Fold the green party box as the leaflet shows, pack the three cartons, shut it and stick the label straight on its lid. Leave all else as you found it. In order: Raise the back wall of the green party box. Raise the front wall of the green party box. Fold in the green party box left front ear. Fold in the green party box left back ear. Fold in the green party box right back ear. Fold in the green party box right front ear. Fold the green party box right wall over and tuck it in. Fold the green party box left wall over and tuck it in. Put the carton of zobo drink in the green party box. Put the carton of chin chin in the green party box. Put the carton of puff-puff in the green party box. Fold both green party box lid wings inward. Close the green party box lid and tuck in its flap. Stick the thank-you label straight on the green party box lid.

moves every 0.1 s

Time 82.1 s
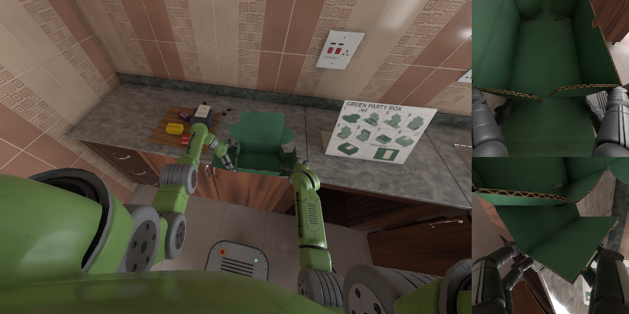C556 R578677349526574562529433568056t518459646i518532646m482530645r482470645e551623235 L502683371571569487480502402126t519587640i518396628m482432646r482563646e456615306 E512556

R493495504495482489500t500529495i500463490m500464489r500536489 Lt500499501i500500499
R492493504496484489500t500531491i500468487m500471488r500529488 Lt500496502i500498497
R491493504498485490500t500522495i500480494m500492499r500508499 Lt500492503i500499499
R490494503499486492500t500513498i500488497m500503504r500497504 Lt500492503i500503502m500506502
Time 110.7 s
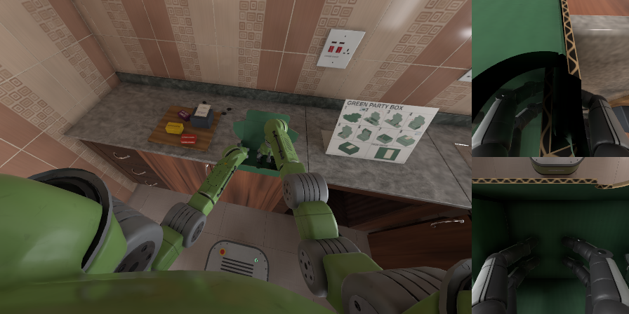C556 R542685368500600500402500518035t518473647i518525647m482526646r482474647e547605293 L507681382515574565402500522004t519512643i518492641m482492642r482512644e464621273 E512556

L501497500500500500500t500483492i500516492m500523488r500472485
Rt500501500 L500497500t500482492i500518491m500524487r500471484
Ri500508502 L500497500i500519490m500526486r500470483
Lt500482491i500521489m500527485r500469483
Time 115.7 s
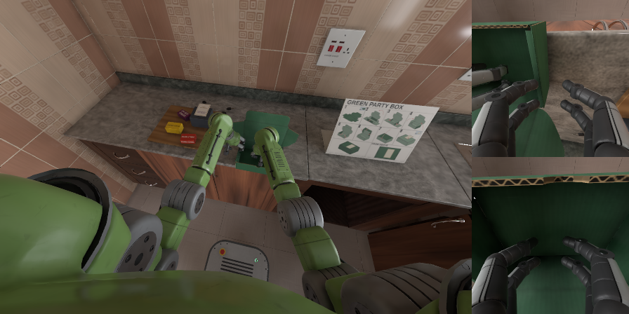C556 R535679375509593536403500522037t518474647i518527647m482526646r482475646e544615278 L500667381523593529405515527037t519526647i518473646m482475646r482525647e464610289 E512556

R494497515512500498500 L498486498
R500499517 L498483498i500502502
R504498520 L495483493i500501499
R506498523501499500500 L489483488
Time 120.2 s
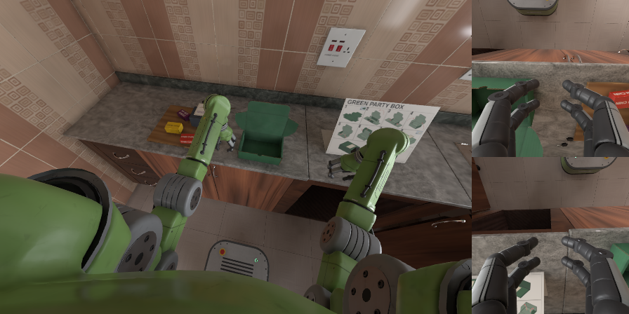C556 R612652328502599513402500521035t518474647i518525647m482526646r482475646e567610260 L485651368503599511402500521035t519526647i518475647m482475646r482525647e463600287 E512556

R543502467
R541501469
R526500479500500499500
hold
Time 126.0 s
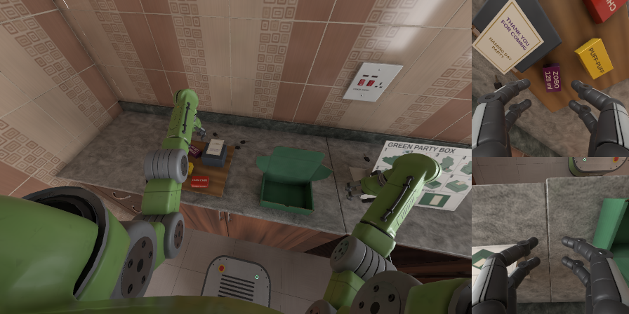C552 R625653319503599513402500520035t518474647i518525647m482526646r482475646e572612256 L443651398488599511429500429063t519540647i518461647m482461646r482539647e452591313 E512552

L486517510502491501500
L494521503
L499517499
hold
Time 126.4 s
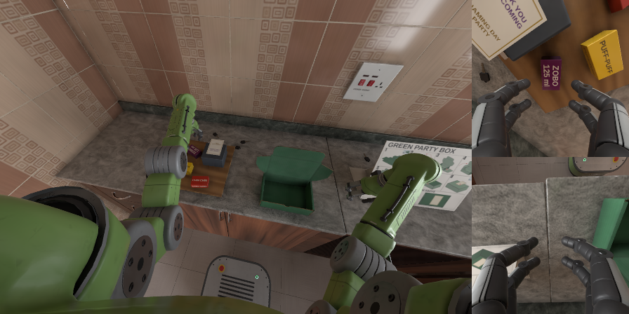C552 R625653318503599513402500520035t518474647i518525647m482526646r482475646e572612256 L439658401487599511435500424063t519540647i518461647m482461646r482539647e451593316 E512552

hold
L500499499500500500500
hold
hold
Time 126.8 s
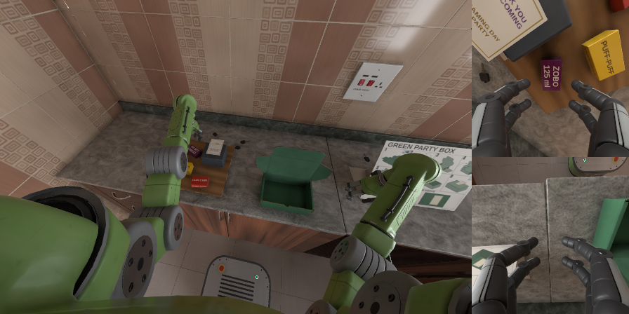C552 R625653319503599513402500520035t518474647i518525647m482526646r482475646e572612256 L439659401487598511435500424063t519540647i518461647m482461646r482539647e451593317 E512552

L498513500500498500500
L496527501500497500500
L496536500
L498534499
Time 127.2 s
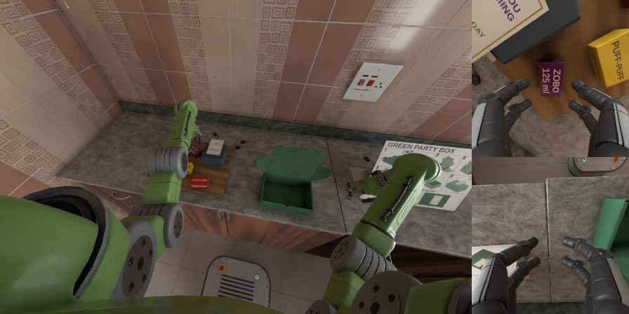C552 R625653319503599513402500520035t518474647i518525647m482526646r482475646e572612256 L438668402486599510437499422063t519540647i518461647m482461646r482539647e450596318 E512552

L500528498
L500520498
L500515499
L500512499
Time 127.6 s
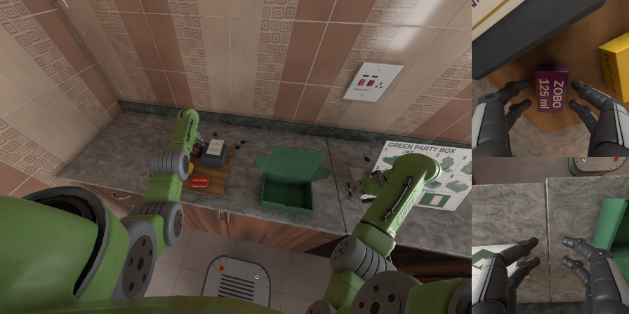C552 R625653319503599513402500520035t518474647i518525647m482526646r482475646e572612256 L438677401487599510437500422063t519540647i518461647m482461646r482539647e450600319 E512552

L500507498
L500502499
hold
hold
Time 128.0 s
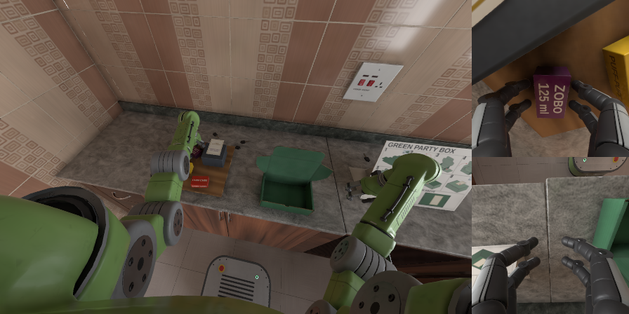C552 R625653319503599513402500520035t518474647i518525647m482526646r482475646e572612256 L438679402486598511437500422063t519540647i518461647m482461646r482539647e450601319 E512552

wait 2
Lt500494500i500506500m500506500r500494500
Lt500489500i500511500m500511500r500489500
Lt500488500i500512500m500512500r500488500
Li500508500m500508500r500492500
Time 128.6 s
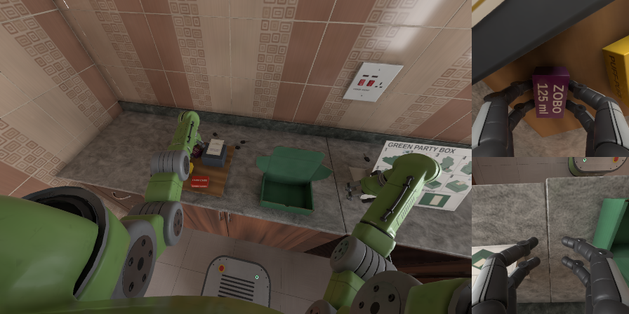C552 R625653319503599513402500520035t518474647i518525647m482526646r482475646e572612256 L438679402486599511437500422045t519530647i518469647m482469647r482531647e450601319 E512552

Lt500497499i500506498m500505499r500494499
Lt500490497i500516495m500515496r500485496
Lt500484494i500525491m500524492r500476492
Li500524492
L500495499m500522493
L500488499t500485496i500523493
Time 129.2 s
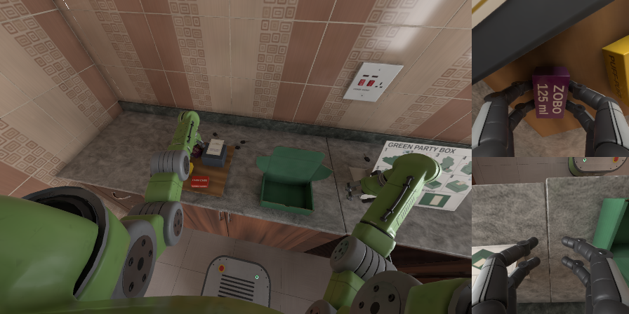C552 R625653318503599513402500520035t518474647i518525647m482526646r482475646e572612256 L438679401486599511437500422042t519529646i518471646m482471646r482529646e450601319 E512552

L500474499
L500457498
L501447498
L501446497
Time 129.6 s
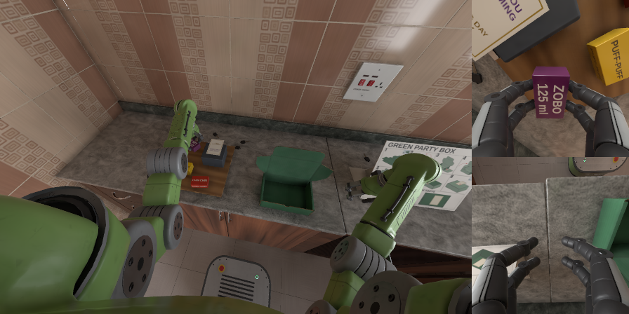C552 R625653318503599513402500520035t518474647i518525647m482526646r482475646e572612256 L438662401486598511437500422042t519529646i518471646m482471646r482529646e451595317 E512552

L505455494500502500500
L509468489500504500500
L518482480499508500500
L528492471499513500500
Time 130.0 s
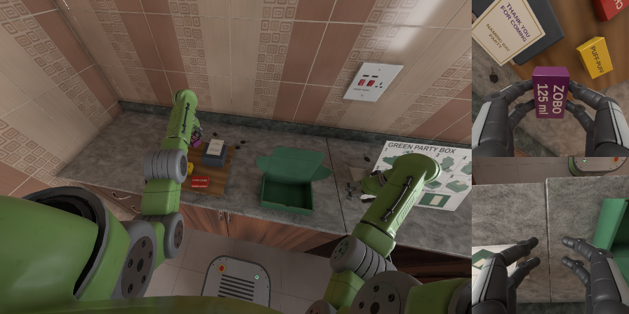C552 R625653318503599513402500520035t518474647i518525647m482526646r482475646e572612256 L443650396487598513431500427042t519529646i518471646m482471646r482529646e452591312 E512552

L538498462499518500500
L545502454499521500500
L549503449499522500500
L550504448499523500500
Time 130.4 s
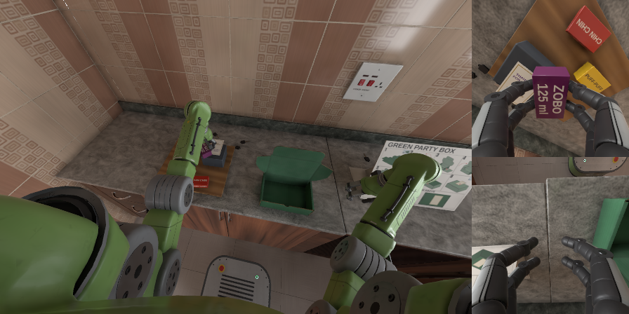C552 R625653319503599513402500520035t518474647i518525647m482526646r482475646e572612256 L462651378491598516413500450042t519529646i518471646m482471646r482529646e458597294 E512552

L550503449499523500500
L550504450498523499500
L550505450498523499500
L550505450498523500500
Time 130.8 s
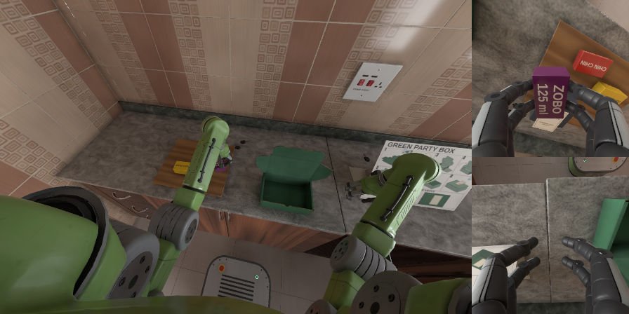C552 R625653319503599513402500520035t518474647i518525647m482526646r482475646e572612256 L483653359496598518402500481042t519529646i518471646m482471646r482529646e461607278 E512552

L550504450497523500500
L550503450495523501500
L553503453494522501500
L556503458495520501500
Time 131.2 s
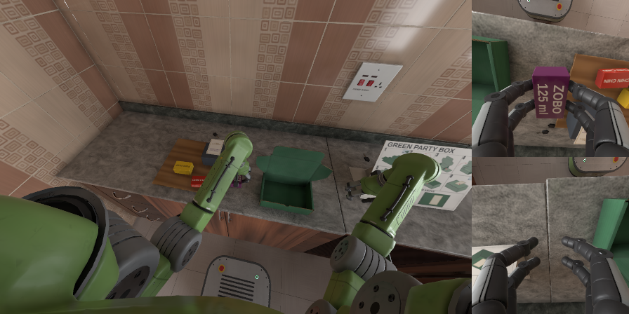C552 R625653319503599513402500520035t518474647i518525647m482526646r482475646e572612257 L504654340499599514401498511042t519529646i518471646m482471646r482529646e463611269 E512552

L559502467497515500500
L561501478501507498500
L563500486503502497500
L564500489503500497500
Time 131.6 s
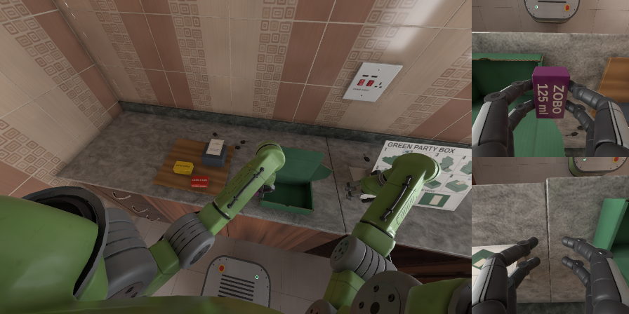C552 R625653319503599513402500520035t518474647i518525647m482526646r482475646e572612257 L529655331501599515402498521042t519529646i518471646m482471646r482529646e471610270 E512552

L563499491502500497500
L560500493
L552502495
L540507499
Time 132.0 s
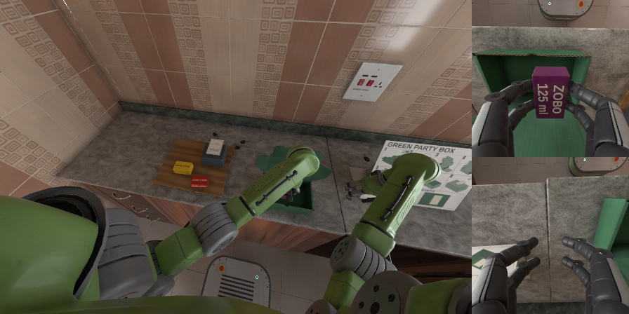C552 R625654319503599513402500520035t518474647i518525647m482526646r482475646e571612256 L552656329502599516402499521042t519529646i518471646m482471646r482529646e485607276 E512552

L528513504
L521519508
L514523509
L508525507
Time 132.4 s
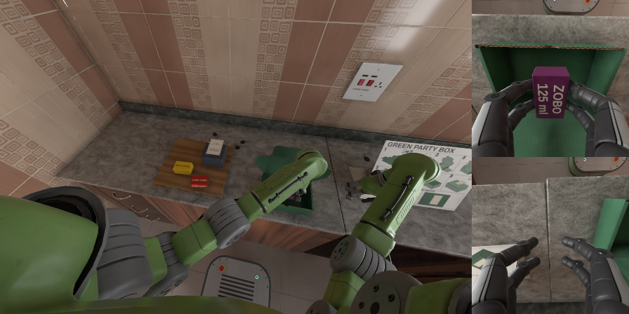C552 R624653319503599513402500520035t518474647i518525647m482526646r482475646e571612256 L560664333503599516402499521042t519529646i518471646m482471646r482529646e493607280 E512552

L503526503
L500530500
L499530499
L499525499
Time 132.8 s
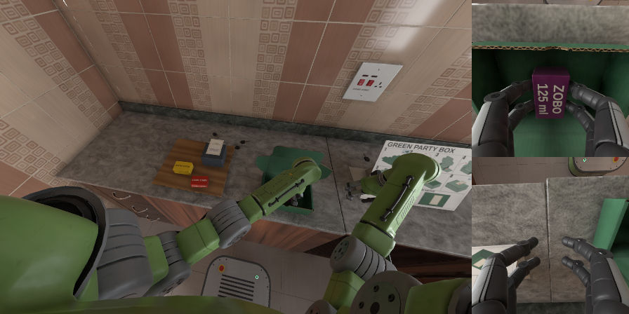C552 R625653319503599513402500520035t518474647i518525647m482526646r482475646e571612256 L561676333503599516402500521042t519529646i518471646m482471646r482529646e494612280 E512552

L499518499
L498514499
L498510499
hold
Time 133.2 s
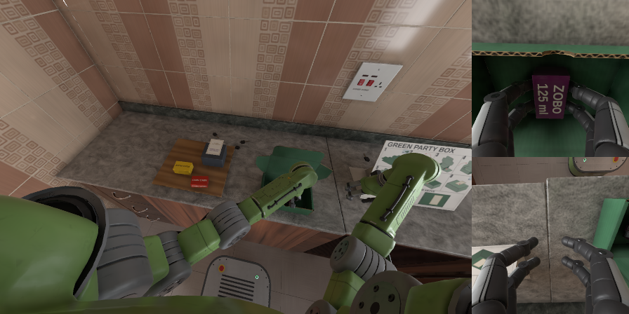C552 R625654319503599513402500520035t518474647i518525647m482526646r482475646e571612256 L561682333503599516402500521042t519529646i518471646m482471646r482529646e494614280 E512552

hold
hold
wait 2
L498498500
hold
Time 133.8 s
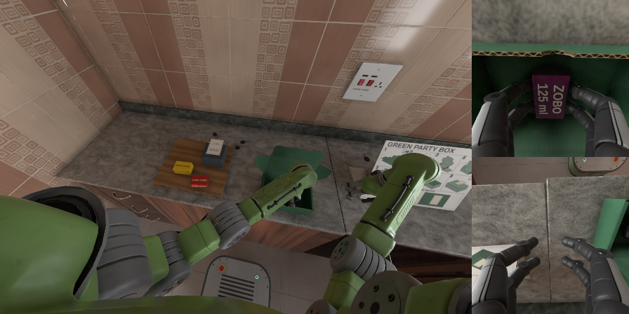C552 R625654319503599513402500520035t518474647i518525647m482526646r482475646e571612256 L561682333504599517402500521042t519529646i518471646m482471646r482529646e494614280 E512552

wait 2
Lt500492498i500512497m500512497r500488497
Lt500501500i500501500m500501500r500499500
Li500499500m500499500r500501500
Lt500501500i500498500m500498500r500501500
Lt500501500i500498500m500498500r500501500
Lt500502500r500502500
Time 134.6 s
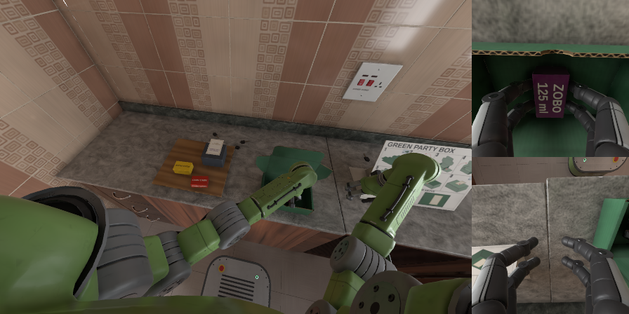C552 R625653319503599513402500520035t518474647i518525647m482526646r482475646e571612256 L561681333504599517402500521048t519532646i518468646m482468646r482532646e494614280 E512552

Li500499500m500499500
Lt500501500i500499500m500499500
L499490499i500498500
L499472500t500501500m500499500r500501500
L499461499m500499500
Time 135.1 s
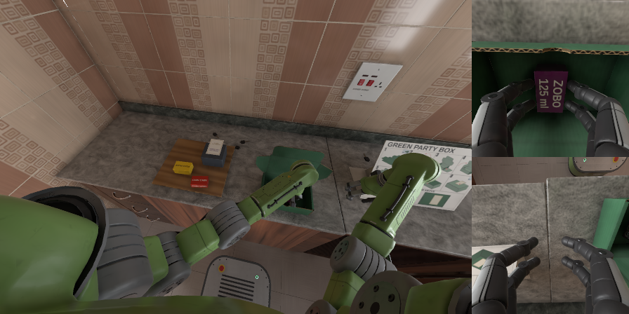C552 R625654319503599513402500520035t518474647i518525647m482526646r482475646e571612256 L561677333504599517402500521050t519533646i518467646m482467646r482533646e494613280 E512552

L497461498
L492467494
L488469491
L482473489
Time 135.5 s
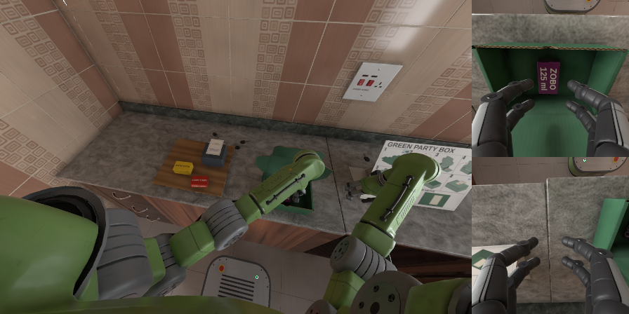C552 R625654319503599513402500520035t518474647i518525647m482526646r482475646e571612256 L558662332504598517402501521052t519534646i518466646m482467646r482534646e491608279 E512552

L476478491
L467485495498499501500
L456491500496498501500
L445496504494497502500
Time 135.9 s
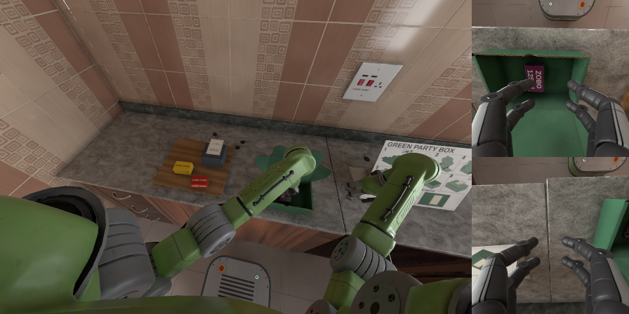C552 R625654319503599513402500520035t518474647i518525647m482526646r482475646e571612257 L546655330504599515402501520052t519534646i518466646m482467646r482534646e482607275 E512552

L436498507493496502500
L430499508493496502500
L429499508493496502500
L429500510493496502500
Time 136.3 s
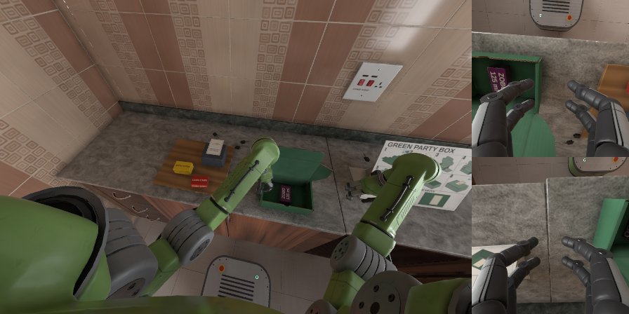C552 R625653319503599513402500520035t518474647i518525647m482526646r482475646e572612256 L519655333502600506401501514052t519534646i518466646m482467646r482534646e469608271 E512552

L430502514492496502500
L431505518492496502500
L432507520493496502500
L432507522493496502500
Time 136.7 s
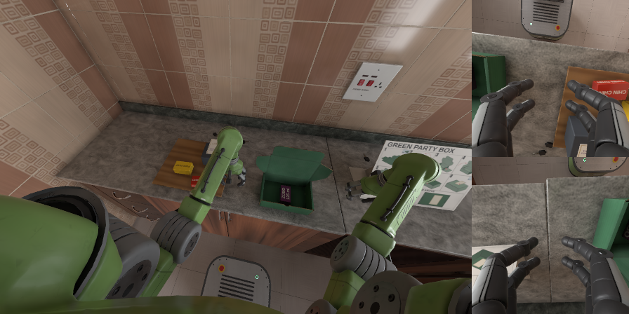C552 R625653319503599513402500520035t518474647i518525647m482526646r482475646e572612257 L492656340501600496400501509052t519534646i518466646m482467646r482534646e462610273 E512552

L431507522493496501500
L432507522493496501500
L432508521493496501500
L442509518495496502500
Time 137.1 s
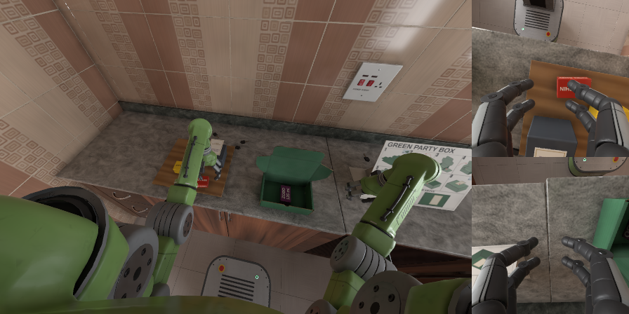C552 R625653319503599513402500520035t518474647i518525647m482526646r482475646e572612257 L465659348501599486400501503052t519534646i518466646m482467646r482534646e457608281 E512552

L460512512497497501500
L479511505499499501500
hold
L498501499
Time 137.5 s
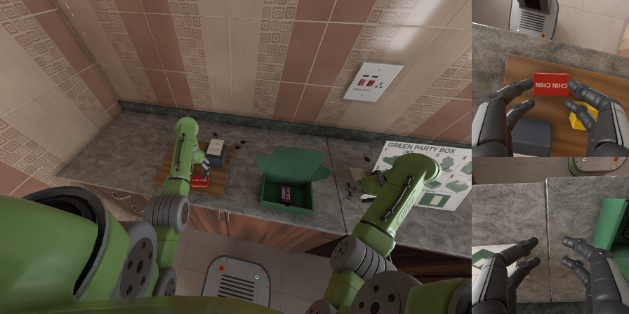C552 R625653319503599513402500520035t518474647i518525647m482526646r482475646e572612256 L454663351500598482400501501052t519534646i518466646m482467646r482534646e454609285 E512552

hold
hold
hold
hold
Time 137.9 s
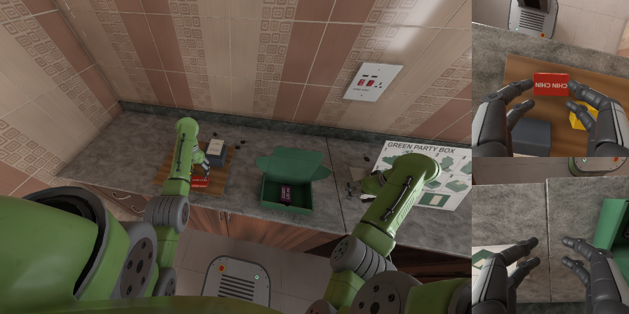C552 R625653319503599513402500520035t518474647i518525647m482526646r482475646e572612256 L454663352500598483400500501052t519534646i518466646m482467646r482534646e454610286 E512552

L500501499
hold
L500500499
hold
hold
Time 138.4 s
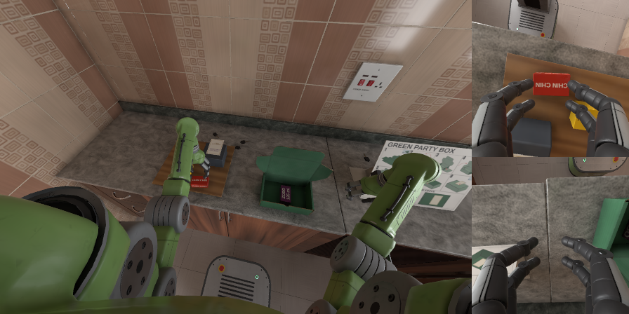C552 R625653319503599513402500520035t518474647i518525647m482526646r482475646e572612256 L454663352500598483400500501052t519534646i518466646m482467646r482534646e454610286 E512552

L499501498500501500500t500503500i500497500m500496500r500503500
L498504498t500509500i500491500m500491500r500509500
L498508498500501500500t500514500i500486500m500485500r500514500
L499511498t500517500i500483500m500482500r500518500
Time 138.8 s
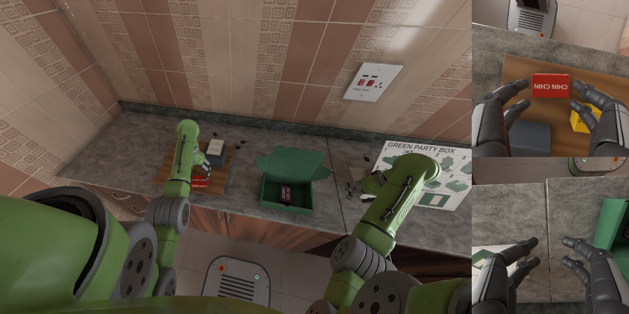C552 R625653319503599513402500520035t518474647i518525647m482526646r482475646e572612256 L454666352500598483400500502072t519544646i518456647m482456646r482543647e454611286 E512552

L500513499t500517500i500483500m500482500r500518500
L500515499i500488500r500512500
L499515499
L499514499
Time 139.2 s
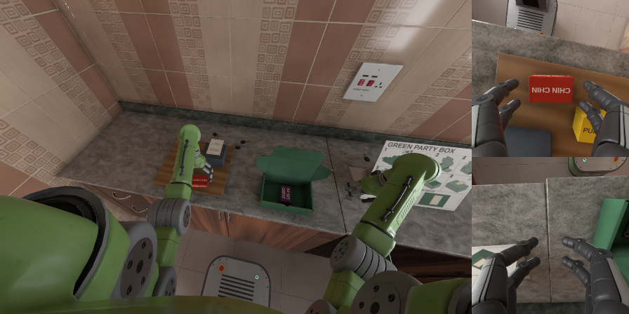C552 R625653319503599513402500520035t518474647i518525647m482526646r482475646e572612256 L454672351500598482400500502100t519558646i518442647m482442646r482558647e454614285 E512552

L499511499
L500510499
L500507499
L500506499
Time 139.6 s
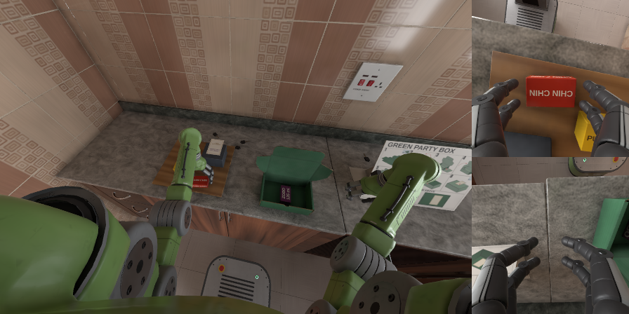C552 R625653319503599513402500520035t518474647i518525647m482526646r482475646e572612256 L454676351500598482400500502100t519559646i518442647m482442646r482558647e454617285 E512552

L500505499
L500506499
L499505499
L499505499
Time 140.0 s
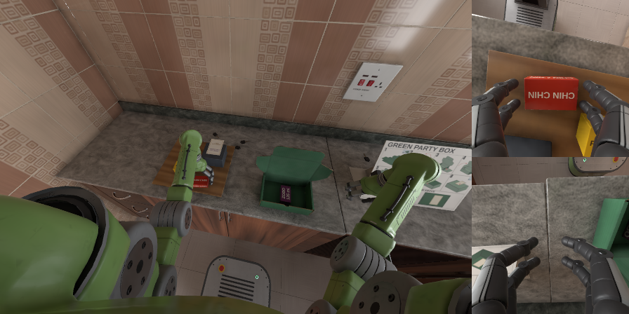C552 R625653319503599513402500520035t518474647i518525647m482526646r482475646e572612256 L454678351500598483400500502101t519559646i518442647m482442646r482558647e454618285 E512552

L499505499
L500505499
L500503499
hold
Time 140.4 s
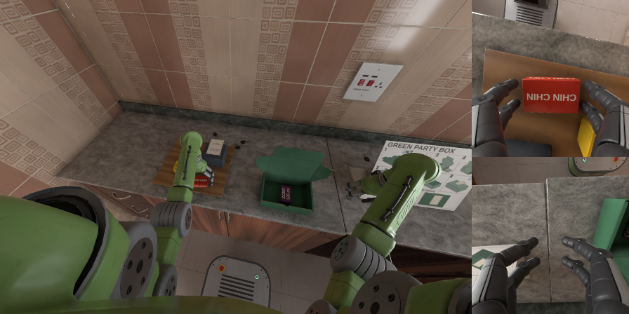C552 R625653319503599513402500520035t518474647i518525647m482526646r482475646e572612256 L454680351500598483400500502101t519559646i518442647m482442646r482558647e454619285 E512552

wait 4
L499499499
hold
hold
hold
Lt500492500i500505500m500506500r500495500
Lt500487500i500511500m500512500r500489500
Lt500487500i500512500m500513500r500488500
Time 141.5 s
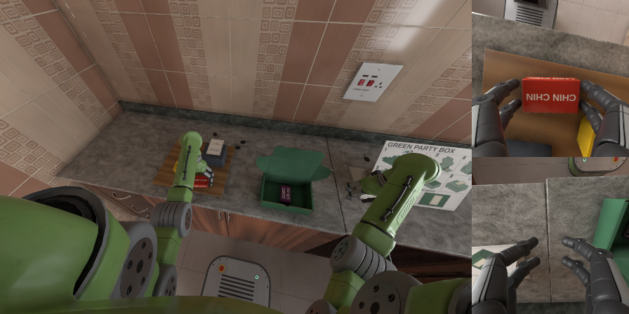C552 R625653319503599513402500520035t518474647i518525647m482526646r482475646e572612256 L454680351500598483400500502090t519552646i518446647m482446646r482554647e454619285 E512552

Li500511500m500511500r500489500
Lt500507500i500501500m500501500r500499500
Lt500500501i500510500m500511500r500491500
Lt500491501i500520499m500521499r500480499
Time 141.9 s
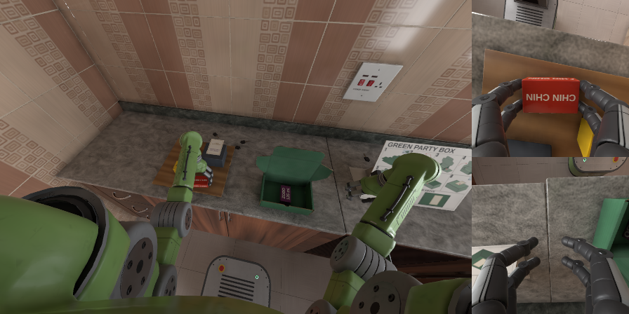C552 R625653319503599513402500520035t518474647i518525647m482526646r482475646e572612256 L454680351500598483400500502082t519551647i518452647m482453646r482549647e454619285 E512552

Lt500483500i500528497m500529497r500471497
hold
Lr500471497
L500495499m500525497
L500489499
